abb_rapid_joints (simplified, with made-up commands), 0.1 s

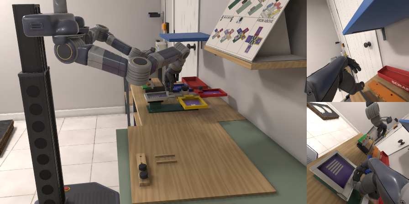R joints 20 76 -74 62 101 -77 -59, 540 -16 108, 0 -1 -100, -11 99 -1, 18, tips 14 31 123, 24 64 125, 6 64 125, -10 40 64, -21 40 58. L joints 64 90 -114 104 9 -82 137, 562 434 158, 60 28 -75, -28 -80 -52, 33, tips 15 -23 124, 24 -71 125, 7 -71 125, -10 -41 66, -21 -39 60. Torso joints 535. Base. Camera 228 -1477 517, 14 94 -31, 99 -16 -2
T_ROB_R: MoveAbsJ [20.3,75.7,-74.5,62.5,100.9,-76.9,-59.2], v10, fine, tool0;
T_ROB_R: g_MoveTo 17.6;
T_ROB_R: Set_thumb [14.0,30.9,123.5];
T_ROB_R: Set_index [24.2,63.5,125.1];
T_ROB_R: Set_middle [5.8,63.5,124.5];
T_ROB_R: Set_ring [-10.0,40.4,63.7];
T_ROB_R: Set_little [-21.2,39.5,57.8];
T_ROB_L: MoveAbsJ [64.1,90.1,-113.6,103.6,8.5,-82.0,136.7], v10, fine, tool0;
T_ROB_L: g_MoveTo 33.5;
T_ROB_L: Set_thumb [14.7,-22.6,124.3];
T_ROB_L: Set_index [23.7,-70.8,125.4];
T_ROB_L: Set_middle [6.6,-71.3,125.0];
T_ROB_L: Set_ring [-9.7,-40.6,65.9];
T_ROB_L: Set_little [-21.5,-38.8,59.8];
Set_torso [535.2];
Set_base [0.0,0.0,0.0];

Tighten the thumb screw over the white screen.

T_ROB_R: MoveAbsJ [27.2,75.3,-79.2,76.5,89.8,-63.5,-28.6], v600, fine, tool0;
T_ROB_R: g_MoveTo 2.6;
T_ROB_R: Set_thumb [18.0,53.9,115.5];
T_ROB_R: Set_index [21.2,49.6,120.1];
T_ROB_R: Set_middle [5.8,52.5,119.5];
T_ROB_R: Set_ring [-10.0,40.4,60.7];
T_ROB_R: Set_little [-20.5,39.5,55.9];
T_ROB_L: MoveAbsJ [64.0,90.0,-113.7,103.5,8.5,-81.9,136.7], v20, fine, tool0;
T_ROB_L: g_MoveTo 33.7;
T_ROB_L: Set_thumb [14.3,-23.4,124.3];
T_ROB_L: Set_index [23.7,-70.2,125.5];
T_ROB_L: Set_middle [6.6,-71.4,125.0];
T_ROB_L: Set_ring [-9.8,-40.6,65.6];
T_ROB_L: Set_little [-21.4,-38.8,59.7];
Set_base [0.0,-0.2,0.0];
